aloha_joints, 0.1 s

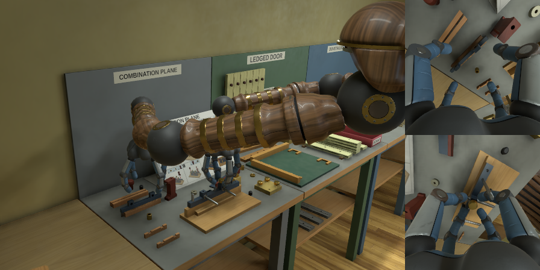R joints 9 76 -94 77 78 -83 -98, 706 100 107, -1 0 -100, -97 24 1, 41, tips 0 -30 178, 30 0 179, -1 30 178, -30 0 179. L joints 40 71 -81 64 69 -89 121, 834 355 114, 0 0 -100, 13 -99 0, 129, tips 0 75 179, 74 0 179, 0 -74 179, -74 0 179. Torso joints 396. Base. Camera -265 896 728, 76 -55 -33, -58 -81 1
[0.691, 1.234, -1.414, 1.121, 1.199, -1.557, 2.108, 0.66, 0.000, 0.075, 0.179, 0.074, 0.000, 0.179, 0.000, -0.074, 0.179, -0.074, 0.000, 0.179, 0.158, 1.332, -1.644, 1.336, 1.357, -1.442, -1.703, 0.21, 0.000, -0.030, 0.178, 0.030, 0.000, 0.179, -0.001, 0.030, 0.178, -0.030, 0.000, 0.179, 0.396, 0.000, 0.000, 0.000]

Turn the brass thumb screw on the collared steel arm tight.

[0.691, 1.234, -1.414, 1.122, 1.199, -1.557, 2.109, 0.66, 0.000, 0.075, 0.179, 0.075, 0.000, 0.179, 0.000, -0.074, 0.179, -0.074, 0.000, 0.179, 0.160, 1.331, -1.644, 1.338, 1.356, -1.442, -1.698, 0.20, 0.000, -0.028, 0.178, 0.028, 0.000, 0.179, 0.000, 0.028, 0.179, -0.028, 0.000, 0.179, 0.396, 0.000, 0.000, 0.000]
